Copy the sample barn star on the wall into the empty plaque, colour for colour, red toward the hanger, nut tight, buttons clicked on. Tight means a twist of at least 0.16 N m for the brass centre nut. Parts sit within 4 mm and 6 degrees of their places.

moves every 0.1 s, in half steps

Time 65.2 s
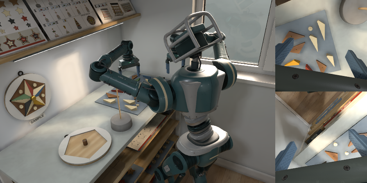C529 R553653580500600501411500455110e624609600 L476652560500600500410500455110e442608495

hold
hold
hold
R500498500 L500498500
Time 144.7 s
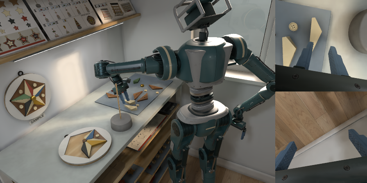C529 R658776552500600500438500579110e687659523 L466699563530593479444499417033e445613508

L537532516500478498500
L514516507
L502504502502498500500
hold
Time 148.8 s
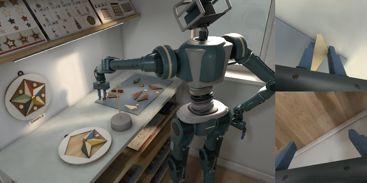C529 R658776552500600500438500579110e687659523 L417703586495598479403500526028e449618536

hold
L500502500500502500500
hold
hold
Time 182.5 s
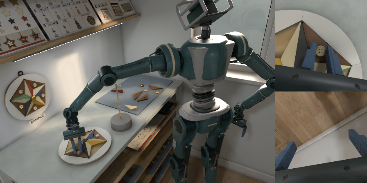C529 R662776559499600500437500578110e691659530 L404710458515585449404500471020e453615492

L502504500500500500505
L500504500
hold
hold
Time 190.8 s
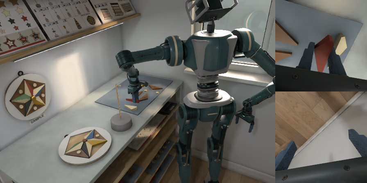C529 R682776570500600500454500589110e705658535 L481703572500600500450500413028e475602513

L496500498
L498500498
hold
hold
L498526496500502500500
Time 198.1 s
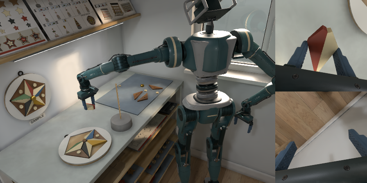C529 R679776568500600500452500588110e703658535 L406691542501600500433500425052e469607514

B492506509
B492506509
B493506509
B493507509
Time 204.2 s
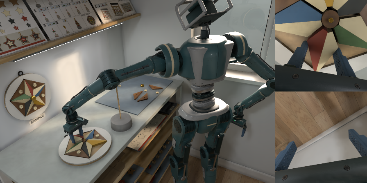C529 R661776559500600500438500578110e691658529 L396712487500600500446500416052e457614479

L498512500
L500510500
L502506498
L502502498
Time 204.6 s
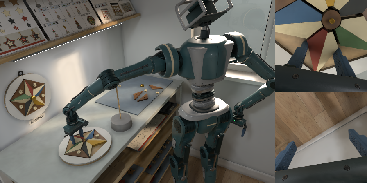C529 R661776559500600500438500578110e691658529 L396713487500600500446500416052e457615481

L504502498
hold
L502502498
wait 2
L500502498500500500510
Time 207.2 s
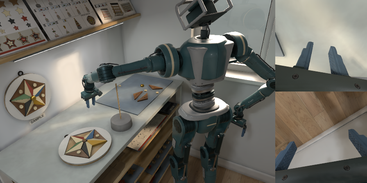C529 R661776559500600500438500578110e691658529 L405695556484598514431500428033e452611491

L532500626510510509500
L534502622510510507500
L534500624510512507500e488508579
L536502624510512509500
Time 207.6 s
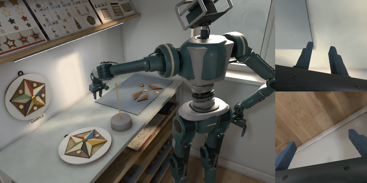C529 R661776559500600500438500578110e691658529 L411695580481596521426500433033e449614507

L538500624510510509500
L542506618508510506500
L544504620510510507500
L546504619510510507500
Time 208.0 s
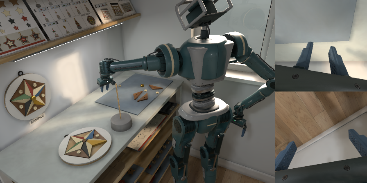C529 R661776559500600500438500578110e691658529 L421696610477593530420500440033e449617526

L548504619510512507500e519514591
L550506619512512507500e527512592
L552506619512510507500
L554510615510510507500
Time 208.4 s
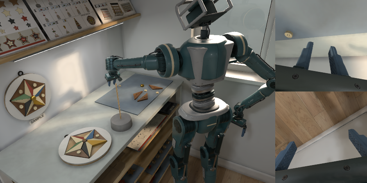C529 R661776559500600500438500578110e691658529 L431697636476589539416500446033e455620546

L552510613510510507500
L545514596510508505500
L534524570508506504500
L520524539504504502500
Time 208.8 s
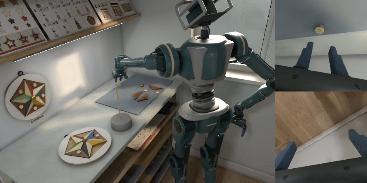C529 R661776559500600500438500578110e691658529 L441700656475585546413500452033e466626562

L507512514
hold
hold
L498500500
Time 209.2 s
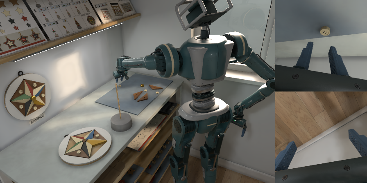C529 R661776558500600500438500578110e691658529 L442701658475585546412500452033e468628564

hold
hold
L500518498
L500534496500500502500
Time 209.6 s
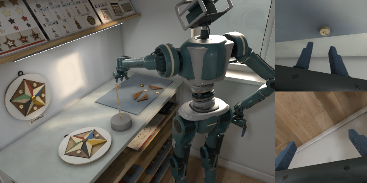C529 R661776559500600500438500578110e691658529 L442702658475585546412500452033e468628565

L500540496
L500534496
L500526498
L500518498502500500466
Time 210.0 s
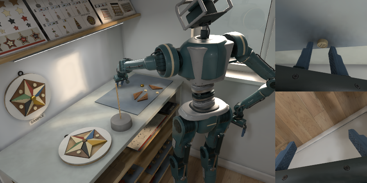C529 R661776559500600500438500578110e691658529 L442710658474585546412499452033e471633566

hold
hold
L500500500
L500496500
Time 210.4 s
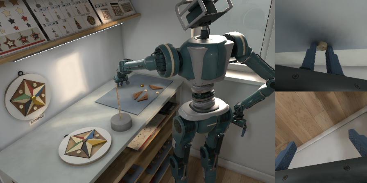C529 R661776559500600500438500578110e691658529 L442711658474584547412500452020e471634565

L502472500e486474497
L504448494500498500500
L524452469498492500500
L547470442498488500500
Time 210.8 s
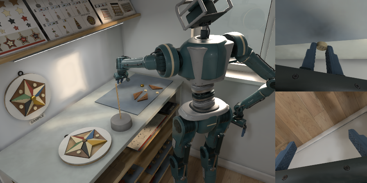C529 R661776559500600500438500578110e691658529 L444703655473585546413499450020e465626562

L564480421500484500500
L575482408500480498500
L581488402500478498500e471486448
L583498400500476500500e480494461
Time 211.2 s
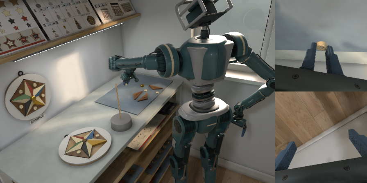C529 R661776559500600500438500578110e691658529 L457700638468585543420500440020e456621549

L583512398500476500500e489508471
L579520400498478498500e495518480
L564516421498482498500e499516490
L545512446500488500500
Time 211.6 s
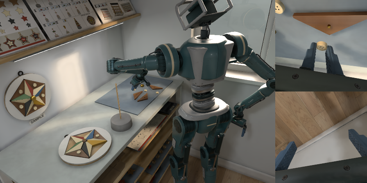C529 R661776559500600500438500578110e691658529 L476702616461585536432500427020e455623544

L523508473500494500500
L509504490
hold
hold
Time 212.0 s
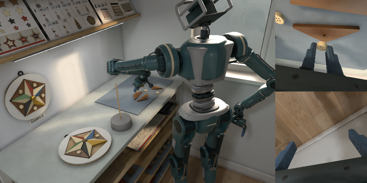C529 R661776559500600500438500578110e691658529 L479703612460585535434500425020e455625544

L498512498
L496524498
L498524498
L498518500
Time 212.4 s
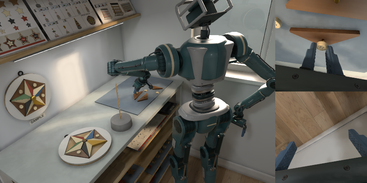C529 R661776559500600500438500578110e691658529 L479707612460585535434500425020e455626544

L500512500
L500510500
L500512498
L500516498
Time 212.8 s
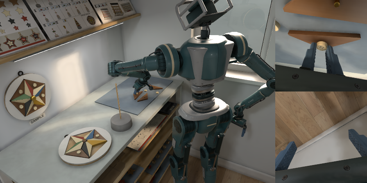C529 R661776558500600500438500578110e691658529 L478708612460584536434500425020e456627544

L500522498
L500526498
hold
hold
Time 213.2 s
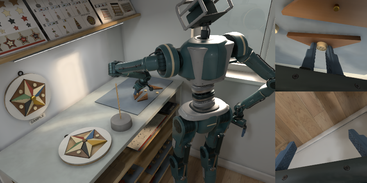C529 R661776558499600500438500578110e691658529 L479710612459584536434500425020e456628545

L498508500
L498498500
L498482500
L498462502e494476498
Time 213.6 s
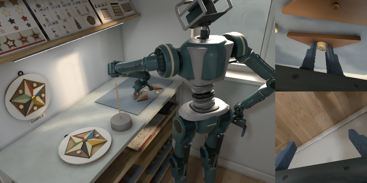C529 R661776559500600500438500578110e691658529 L478708612460585535434500425020e455627544

L500440502e492466496
L496428498500498500500
L483440485498488500500
L466456468498476502500
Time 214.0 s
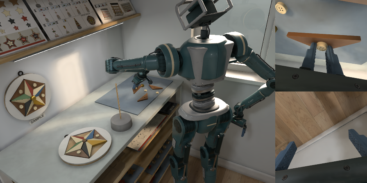C529 R661776559500600500438500578110e691658529 L477695611459585534436500423020e453621541

L443462447500462502500
L423460430500450500500
L414460419500444500500e484476431
L414462417500442500500e488478431
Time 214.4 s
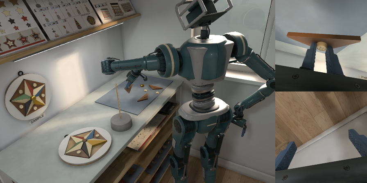C529 R661776559500600500438500578110e691658529 L462686596450585518466500406020e449617528

L414468413500440502500e492482431
L417472410498440502500e496486432
L419478408498440500500e499488434
L421482406500438500500e503490434
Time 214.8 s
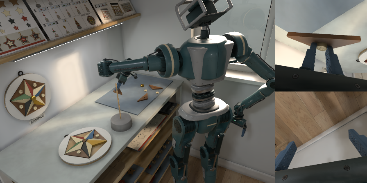C529 R661776559500600500438500578110e691658529 L444680577448585494510500401020e448613513

L425490400500438502500
L427496396498438502500
L427500396498438502500
L431506396500438500500
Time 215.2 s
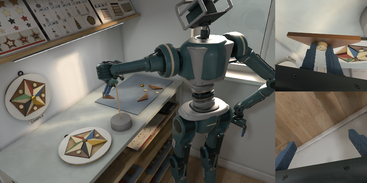C529 R661776559500600500438500578110e691658529 L431679558454585474549500413020e450612499

L435514395500440500500
L439518393500440500500
L444524391500440502500
L446528391500440502500
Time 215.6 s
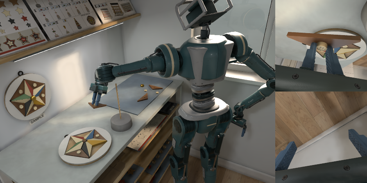C529 R661776559500600500438500578110e691658529 L415683531473585454586500449020e452610490

L450534391500442500500
L453538393500444500500
L457542394498446500500
L461542400500448502500
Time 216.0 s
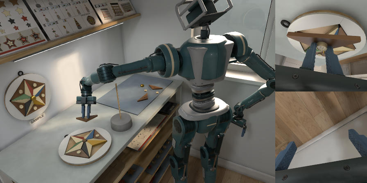C529 R661776558500600500438500578110e691658529 L405691508496585447600499491020e453610489

L470532422500460502500
L479522447500474502500
L489510475500488500500
hold
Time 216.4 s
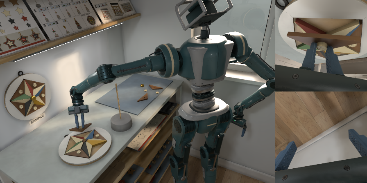C529 R661776559500600500438500578110e691658529 L400697495507585447599500513020e452612492

hold
hold
L504518500500498500500
L506536502500496500500
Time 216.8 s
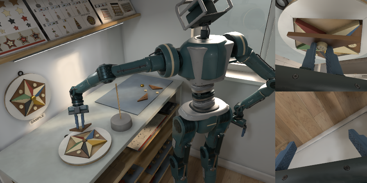C529 R661776559500600500438500578110e691658529 L401698496507585447599500513020e452612493

L504540502
L500534500
L500526500
L502516500
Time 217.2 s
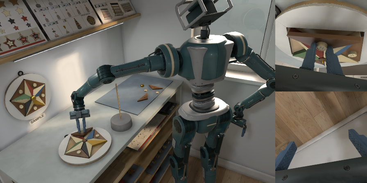C529 R661776559500600500438500578110e691658529 L401705496508584447599500515020e450615498

L502510498
L502506496
L500506498
L500506498
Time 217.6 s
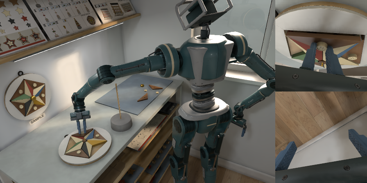C529 R661776559500600500438500578110e691658529 L401707495508585447599500514020e450615498

L500508500
L500508500
L500508500
L500508500
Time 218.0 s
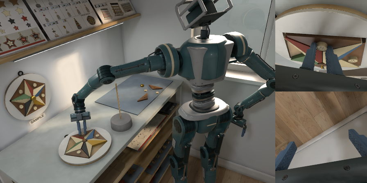C529 R661776559500600500438500578110e691658529 L401709495508585447599500515020e450616499

hold
hold
R500494500 L500502500500500500510
L500502500500500500505
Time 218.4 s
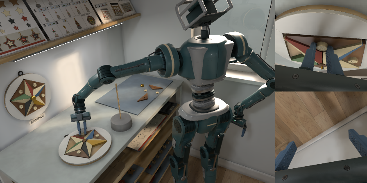C529 R661776559500600500438500578110e691658529 L401709495507584447599500514022e450616500

R500498500 L502500500
L500480500
L498456502
L499444510500504500500
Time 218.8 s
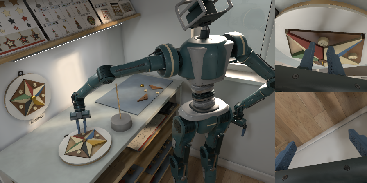C529 R661775558500600500438500578110e691658529 L401705495508584447599500514025e451614496

L501448524500512500508
L497466558500528500500
L497484594500546498500
L498494620500558498500
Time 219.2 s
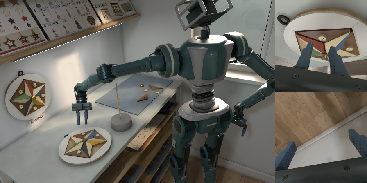C529 R661775558500600500438500578110e691658529 L401697507497585447600500494033e451612494

L498496626500562500500
L499494628500564500500
L505494628500564500500
L515496627500568500500
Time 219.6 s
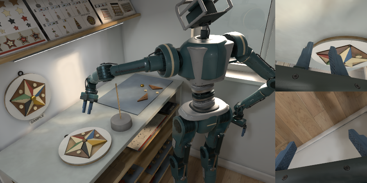C529 R661775559500600500438500578110e691658529 L401695535473585454586500448033e449615503

L524496625500572500500
L530496626502574500500e496500534
L536496624502574498500
L544496620500576498500
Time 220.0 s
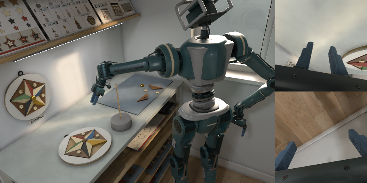C529 R661775559500600500438500578110e691658529 L407694562453585476546500411033e448615510

L554500615500578500500
L565500607502578500500
L573500604502578500500
L579500600500578500500
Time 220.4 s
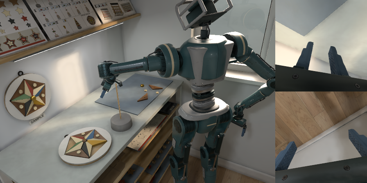C529 R661775559500600500438500578110e691658529 L420694586447585506489500401033e448617515

L585502597500580498500e501500524
L594504585500578498500e501498522
L602504575500576500500e501500522
L609504570500574500500
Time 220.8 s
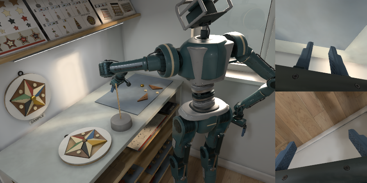C529 R661775559500600500438500578110e691658529 L437695603457585531441500419033e448617520

L611504568502574498500
L613506558500572498500
L616506550500568498500e506502538
L620506542500566498500e508500544
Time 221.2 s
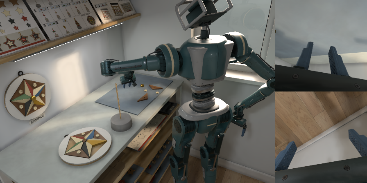C529 R661775558500600500438500578110e691658529 L465696618483585550405500468033e449618528

L622506536500564500500e510502549
L623508532500562500500e513502555
L615508532500558498500e517502559
L591516525500546498500e517504551
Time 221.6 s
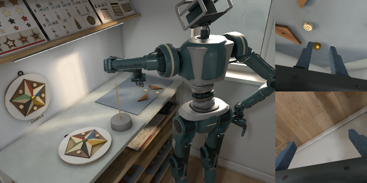C529 R661775558500600500438500578110e691658529 L491697626508585552401500514033e452619540

L559524515502532500500
L528518507500516500500
hold
L502500500
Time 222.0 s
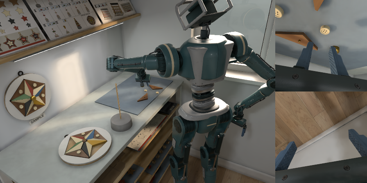C529 R661775559500600500438500578110e691658529 L499701629515585550404500529033e455620545

L500500500
L500502500
L498518500
L498536500502500500500
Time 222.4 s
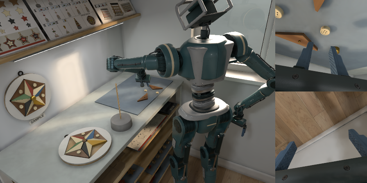C529 R661775559500600500438500578110e691658529 L499702629515585550404500529033e455621546

L498542500
L498538498
L500530498
L500522500
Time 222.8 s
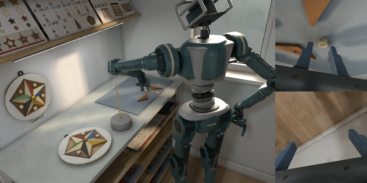C529 R661775559500600500438500578110e691658529 L499710628515585551404500529033e456625547

L500512500
hold
hold
L500500500500498500466
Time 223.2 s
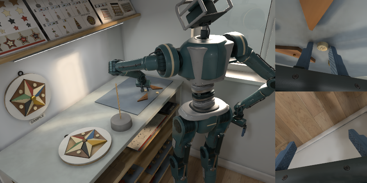C529 R661775558500600500438500578110e691658529 L499712628515584551404500529033e456626547

hold
L500500500
hold
L500496500
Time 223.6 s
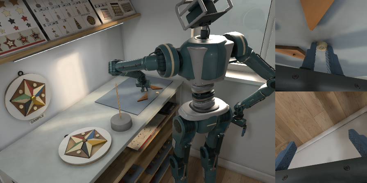C529 R661775559500600500438500578110e691658529 L499712628515584551404500528020e456627547

L500478500
L506460504500502500500e496472502
L541460522500504500500
L576472540500508500500
